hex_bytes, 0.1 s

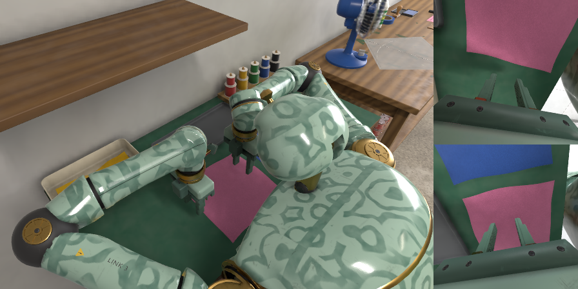R 73 611 551, 1 100 0, 70 -1 -72, 40. L -62 613 419, -1 100 0, 68 1 -73, 40. Base. Camera 1480, 0 69 72, 100 0 0

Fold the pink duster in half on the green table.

800800800800800800A26800800800800800800A2A7F3751802
